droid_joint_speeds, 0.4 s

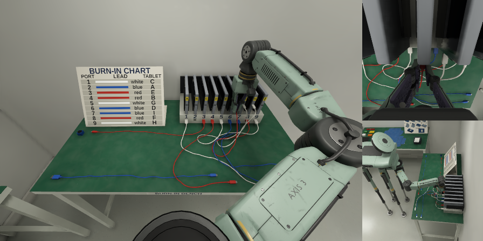R joints 64 102 -83 75 100 -100 12, 763 -256 940, 0 0 -100, 1 -100 0, 11. Torso joints 619. Base. Head 0 43. Camera 239 0 1353, 73 0 -69, 0 -100 0

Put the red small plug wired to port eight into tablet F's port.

[-0.10, -0.01, -0.01, -0.15, -0.03, -0.01, -0.05, 1.00, 0.000, 0.000, 0.000, 0.000, 0.00, 0.00]
